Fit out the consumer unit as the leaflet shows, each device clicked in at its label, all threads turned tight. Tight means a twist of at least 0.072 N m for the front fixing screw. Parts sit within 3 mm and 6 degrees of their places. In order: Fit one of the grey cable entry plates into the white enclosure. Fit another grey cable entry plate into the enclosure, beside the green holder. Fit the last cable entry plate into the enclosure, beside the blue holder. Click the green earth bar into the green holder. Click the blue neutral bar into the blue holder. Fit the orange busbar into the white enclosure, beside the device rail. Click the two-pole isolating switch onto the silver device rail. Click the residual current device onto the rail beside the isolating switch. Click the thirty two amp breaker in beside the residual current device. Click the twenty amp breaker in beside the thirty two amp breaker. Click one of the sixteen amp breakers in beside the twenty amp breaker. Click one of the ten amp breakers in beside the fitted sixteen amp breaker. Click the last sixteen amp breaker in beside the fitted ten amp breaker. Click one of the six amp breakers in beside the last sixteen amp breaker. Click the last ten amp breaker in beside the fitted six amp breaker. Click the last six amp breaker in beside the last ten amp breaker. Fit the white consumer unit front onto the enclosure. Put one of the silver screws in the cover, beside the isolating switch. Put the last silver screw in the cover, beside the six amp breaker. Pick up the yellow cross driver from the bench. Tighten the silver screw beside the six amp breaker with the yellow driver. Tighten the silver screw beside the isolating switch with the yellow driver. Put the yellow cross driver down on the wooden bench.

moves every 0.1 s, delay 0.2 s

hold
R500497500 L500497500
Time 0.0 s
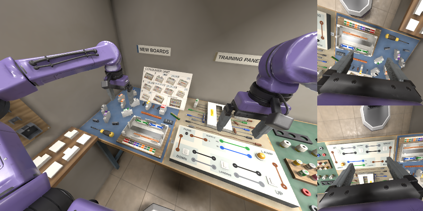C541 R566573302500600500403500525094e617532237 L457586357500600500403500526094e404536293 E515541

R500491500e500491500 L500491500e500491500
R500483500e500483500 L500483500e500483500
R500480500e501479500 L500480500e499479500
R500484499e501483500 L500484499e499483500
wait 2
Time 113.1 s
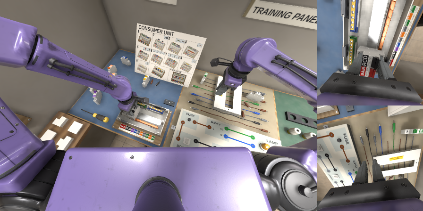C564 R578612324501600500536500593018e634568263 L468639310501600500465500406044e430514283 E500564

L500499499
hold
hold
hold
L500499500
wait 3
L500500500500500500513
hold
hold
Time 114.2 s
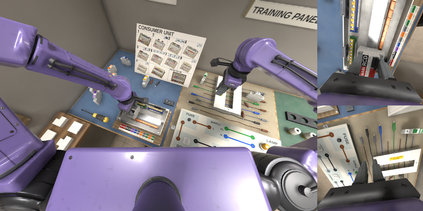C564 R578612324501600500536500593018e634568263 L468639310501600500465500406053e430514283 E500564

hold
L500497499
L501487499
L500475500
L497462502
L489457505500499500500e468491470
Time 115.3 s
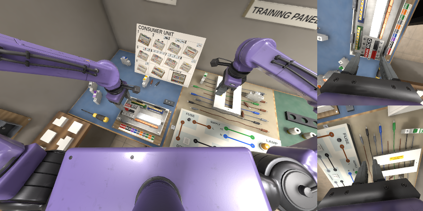C564 R578612324501600500536500593018e634568263 L455623316501600500471500404057e413512271 E500564

L430502530500489501503e472514493
L430502530500489501500e474515496
L431503530500489501500e475517498
L431505530500490501500e478518502
L433508529500490502500e481519505
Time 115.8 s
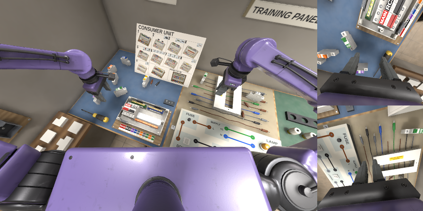C564 R578612324501600500536500593018e634568263 L428624329501600500486500401060e401518268 E500564

L442514525500491502500
L454521520500493502500
L470524513501495501500
L484523507
L493515503
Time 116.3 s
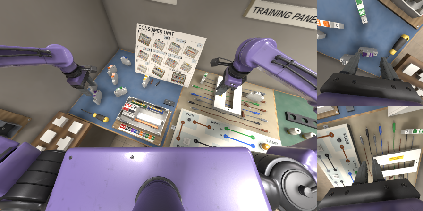C564 R578612324501600500536500593018e634568263 L405630339500600499498499400060e395526271 E500564

hold
hold
hold
hold
hold
hold
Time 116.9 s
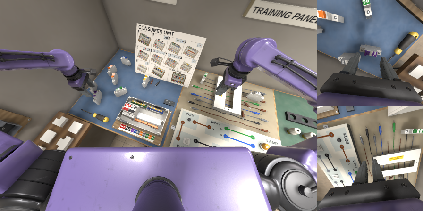C564 R578612324501600500536500593018e634568263 L404633339500600500498500400060e394527273 E500564

L500501500
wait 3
L500502500
L500511500500501500500
L499522499e497511510
L499528499e496514512
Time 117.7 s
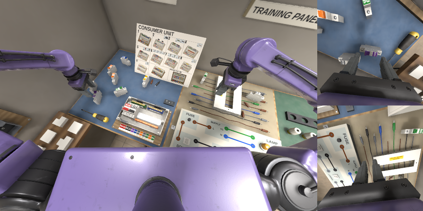C564 R578612324501600500536500593018e634568263 L404635339500600500498500400060e394528274 E500564

L499528499500501500500
L500519500
L500510500
hold
hold
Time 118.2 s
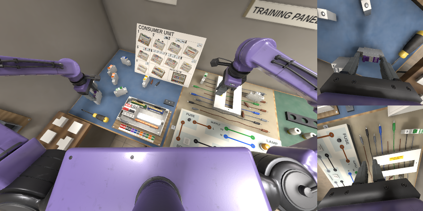C564 R578612324501600500536500593018e634568263 L404644339500600500497500400060e393532278 E500564

hold
L500500500500500500460
L500500500500500500460
L500500500500500500460
L500500500500500500490
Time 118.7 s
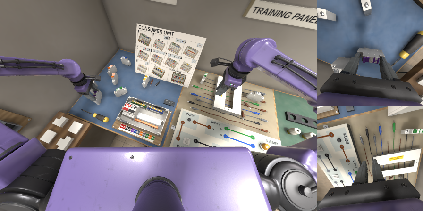C564 R578612324501600500536500593018e634568263 L404644339500600500497500400044e393532278 E500564

L500500500500500500490
L500500500500500500490
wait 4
L500488500
L500474500
L500454500e500482478
L502441499500501500500e501478473
L506433497499506500500e501478469
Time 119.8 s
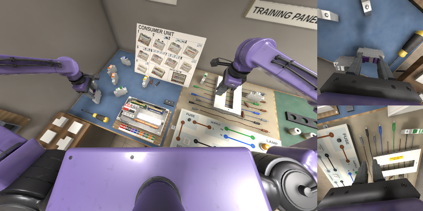C564 R578612324501600499536500593018e634568263 L404638339500600500497500400044e394529275 E500564

L511433495499513500500e502480469
L520447492499525500500e499487474
L527465489499535500500e495495480
L533483486499543500500e491503487
L535494484500546500500
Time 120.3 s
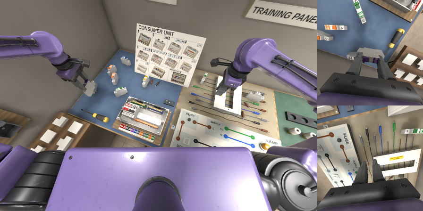C564 R578612324501600500536500593018e634568263 L409614337499600500474500403044e393522263 E500564

L536498484500547499500
L536500484500547499500e490510498
L536499484499547500500e490511501
L536500484499547500500
L536500484499547500500
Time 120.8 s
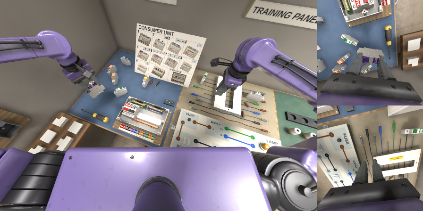C564 R578612324501600500536500593018e634568263 L424612330500600500420500440044e389525261 E500564

L536500485500547499500e495510507
L536500484500547499500e496510508
L536500484500547499500e497509510
L536500484500547500500e500507513
L536499485500547500500
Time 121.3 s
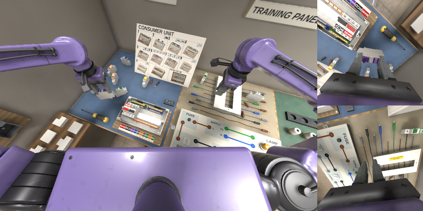C564 R578612324501600500536500593018e634568263 L439612324499600500400499504044e388529264 E500564

L536500484500547500500
L536500484499547499500
L536500484499547499500e507504518
L536500484499547499500e509504520
L535500485500547500500e510504520
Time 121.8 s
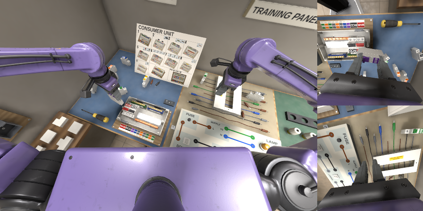C564 R578613324501600500536500593018e634568263 L453613317499600500425500566044e390530270 E500564

L535499485500547500500e513502521
L536499484500547500500
L536500484500547499500
L535503484499547499500
L533509486499545499500e517508526
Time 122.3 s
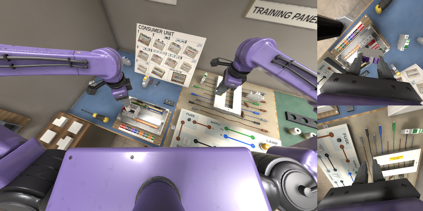C564 R578612324501600500536500593018e634568263 L468612311499600500482500598044e396530279 E500564

L526522489500538499500e516513527
L517536492500529499500e513519527
L507546496500518500500e510522525
L499548499500509500500e506524521
L496542501
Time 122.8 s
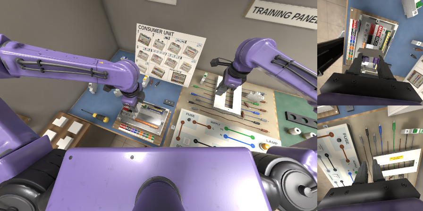C564 R578612324501600500536500593018e634568263 L478622307500600500533500594044e402536290 E500564

L495533501
L497519500
L498509500
hold
hold
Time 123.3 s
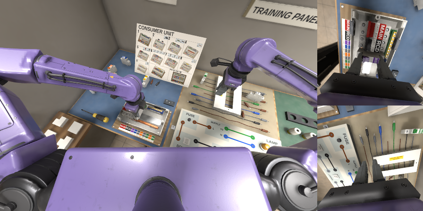C564 R578612324501600500536500593018e634568263 L477635307500600500536500593044e403542295 E500564

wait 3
L499500500
L498502500
L497504501
L496506501
L497506501
L498506500
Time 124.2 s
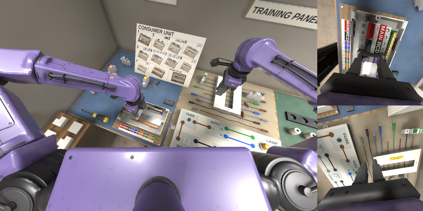C564 R578612324501600500536500593018e634568263 L476636307500600500536500593044e403542295 E500564

L500506500
L500507500
L500507500
L500507500
L500509500
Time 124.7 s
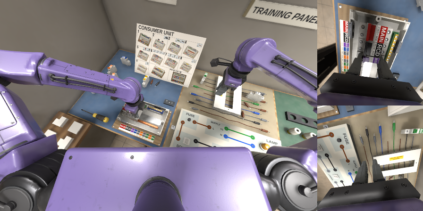C564 R578612324501600500536500593018e634568263 L476639307499600500536500593044e403543296 E500564

L500511500
L499513500
L500515500
L500500501
hold
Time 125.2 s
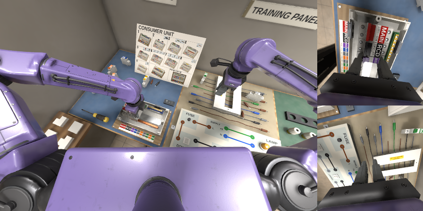C564 R578612324501600500536500593018e634568264 L476639308499600500536500593044e404543297 E500564

hold
hold
hold
hold
L501499500
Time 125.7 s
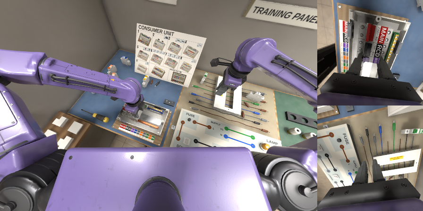C564 R578612324501600500536500593018e634568263 L476639308499600500536500593044e404543296 E500564

hold
L501498499
hold
hold
L500499500500500500500
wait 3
L500500500
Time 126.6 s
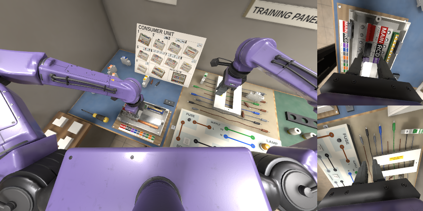C564 R578612324501600500536500593018e634568263 L476639307499600500536500593044e404543295 E500564

hold
hold
hold
L500500500500500500513
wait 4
L500493499
L500483499
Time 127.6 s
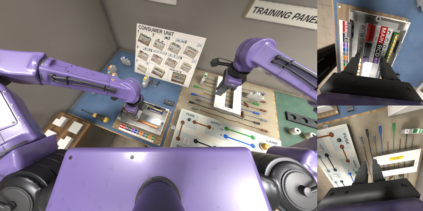C564 R578612324501600500536500593018e634568263 L476639307499600500536500593057e404543295 E500564

L500471500
L500464500
L500464500e492487485
L500469500
L500480499
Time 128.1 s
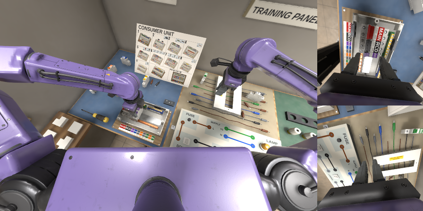C564 R578612324501600500536500593018e634568263 L476628308500600500536500593057e402537291 E500564

L500489500
hold
hold
hold
B500500499
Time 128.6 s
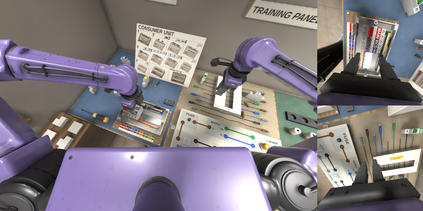C564 R578612324501600500536500593018e634568263 L476623307499600500536500593057e400536289 E500564

B503500490
B508500476
R501501500 B513500458
L502501502 B518499444
R503501501 L502501502499501500500 B521499433
R502500500 L502500501 B524498427
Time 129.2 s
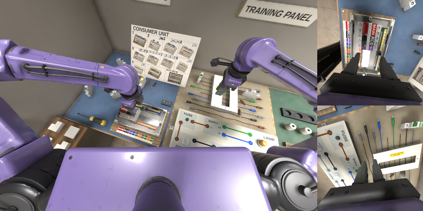C564 R578612324501600500536500593018e635568261 L476623307500600500536500593057e403536292 E500564

B524498426
B523498427
B520499435
B517499445
B513499458
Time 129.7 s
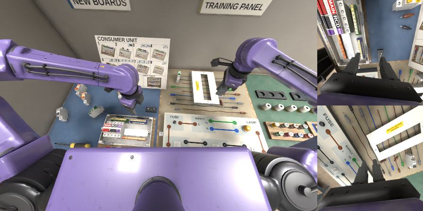C564 R578612323501600500536500593018e635568260 L476623307500600499536501593057e402536292 E500564

B508500473
hold
R498499500 L498500498
L498500498501499499500
hold
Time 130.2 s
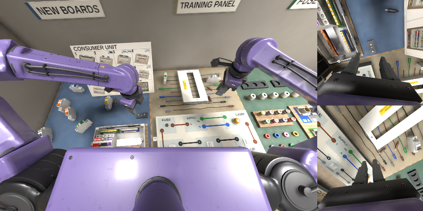C564 R578612323501600500536500593018e634568262 L476623307499600499536501593057e401536289 E500564

hold
hold
hold
R499500499
hold
